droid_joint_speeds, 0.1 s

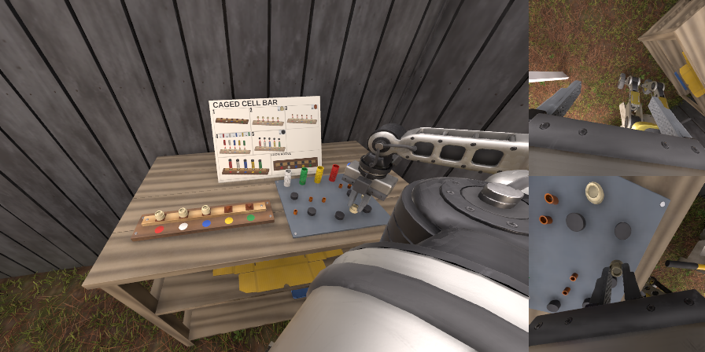R joints 83 127 -97 125 -94 78 -89, 170 -498 51, 0 0 -100, -100 4 0, 18. L joints -4 127 26 107 131 -95 29, 340 331 319, 0 0 -100, 0 -100 0, 110. Torso joints 410. Base. Head -44 38. Camera 102 -60 437, 57 -54 -62, -69 -72 0

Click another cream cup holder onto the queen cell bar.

[0.05, -0.56, 0.27, 0.26, 0.08, 0.28, 0.82, 1.00, 0.02, -0.03, -0.01, 0.02, -0.01, 0.00, 0.01, 0.00, 0.005, 0.000, 0.000, 0.00, 0.00, 0.00]
